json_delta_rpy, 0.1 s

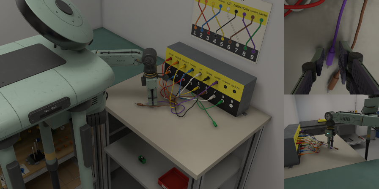R 656 76 32, 8 -7 -99, -63 -78 1, 24. Base. Camera -312 -833 997, 57 58 -58, 73 -68 3

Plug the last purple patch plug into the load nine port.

{"arm": {"position": {"x": 0.1, "y": -0.4, "z": -1.3}, "grip": 0.00}}
